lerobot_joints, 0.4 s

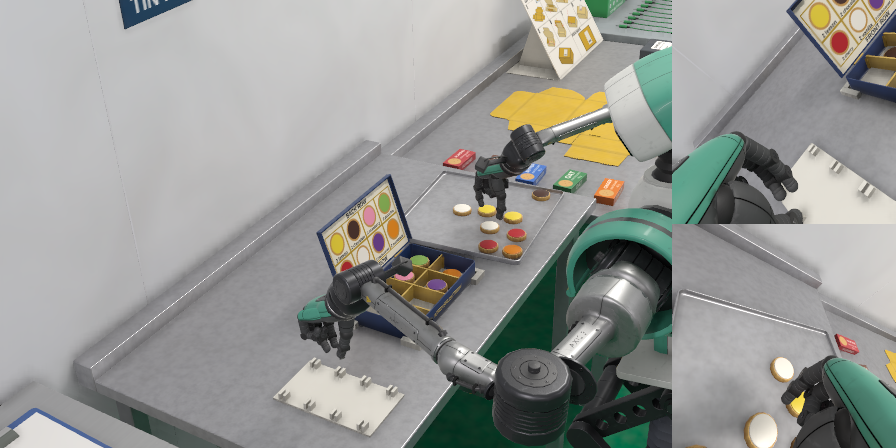R joints 99 71 -102 122 -132 79 -91, 489 -292 69, 0 0 -100, 86 -51 0, 35, tips 15 12 125, 15 81 126, 6 43 74, -10 40 66, -21 39 59. L joints 38 87 -28 111 88 -57 2, 486 359 130, 0 -1 -100, -93 36 -1, 14, tips 15 -32 124, 23 -62 126, 7 -61 125, -10 -40 66, -21 -39 59. Torso joints 255. Base. Camera -230 1365 1089, 49 -71 -50, -84 -53 -7
{"right_j1.pos": 99.0, "right_j2.pos": 70.8, "right_j3.pos": -101.6, "right_j4.pos": 122.3, "right_j5.pos": -131.9, "right_j6.pos": 78.8, "right_j7.pos": -91.2, "right_grip.pos": 36, "right_thumb_x.pos": 14.8, "right_thumb_y.pos": 12.5, "right_thumb_z.pos": 124.6, "right_index_x.pos": 15.1, "right_index_y.pos": 80.9, "right_index_z.pos": 125.6, "right_middle_x.pos": 6.3, "right_middle_y.pos": 43.5, "right_middle_z.pos": 74.1, "right_ring_x.pos": -10.2, "right_ring_y.pos": 40.3, "right_ring_z.pos": 65.6, "right_little_x.pos": -21.2, "right_little_y.pos": 39.2, "right_little_z.pos": 59.4, "left_j1.pos": 37.7, "left_j2.pos": 87.1, "left_j3.pos": -28.0, "left_j4.pos": 111.4, "left_j5.pos": 87.9, "left_j6.pos": -56.6, "left_j7.pos": 2.2, "left_grip.pos": 15, "left_thumb_x.pos": 15.1, "left_thumb_y.pos": -32.3, "left_thumb_z.pos": 124.4, "left_index_x.pos": 23.3, "left_index_y.pos": -61.8, "left_index_z.pos": 125.7, "left_middle_x.pos": 6.6, "left_middle_y.pos": -61.4, "left_middle_z.pos": 125.4, "left_ring_x.pos": -9.7, "left_ring_y.pos": -40.4, "left_ring_z.pos": 65.7, "left_little_x.pos": -21.1, "left_little_y.pos": -39.5, "left_little_z.pos": 59.4, "t1.pos": 254.6, "forward.pos": 0.0, "left.pos": 0.0, "turn_left.pos": 0.0}

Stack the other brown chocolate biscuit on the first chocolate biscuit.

{"right_j1.pos": 97.2, "right_j2.pos": 89.1, "right_j3.pos": -100.6, "right_j4.pos": 121.4, "right_j5.pos": -130.4, "right_j6.pos": 65.6, "right_j7.pos": -109.3, "right_grip.pos": 36, "right_thumb_x.pos": 14.8, "right_thumb_y.pos": 12.5, "right_thumb_z.pos": 124.6, "right_index_x.pos": 15.0, "right_index_y.pos": 81.5, "right_index_z.pos": 125.5, "right_middle_x.pos": 6.3, "right_middle_y.pos": 43.5, "right_middle_z.pos": 73.8, "right_ring_x.pos": -10.3, "right_ring_y.pos": 40.9, "right_ring_z.pos": 64.9, "right_little_x.pos": -21.0, "right_little_y.pos": 38.7, "right_little_z.pos": 59.2, "left_j1.pos": 37.8, "left_j2.pos": 87.1, "left_j3.pos": -28.0, "left_j4.pos": 111.5, "left_j5.pos": 87.9, "left_j6.pos": -56.7, "left_j7.pos": 2.3, "left_grip.pos": 15, "left_thumb_x.pos": 15.2, "left_thumb_y.pos": -32.4, "left_thumb_z.pos": 124.4, "left_index_x.pos": 23.3, "left_index_y.pos": -61.4, "left_index_z.pos": 125.8, "left_middle_x.pos": 6.6, "left_middle_y.pos": -61.5, "left_middle_z.pos": 125.4, "left_ring_x.pos": -9.7, "left_ring_y.pos": -40.4, "left_ring_z.pos": 65.6, "left_little_x.pos": -20.9, "left_little_y.pos": -39.5, "left_little_z.pos": 59.4, "t1.pos": 254.6, "forward.pos": 0.0, "left.pos": -0.1, "turn_left.pos": 0.0}
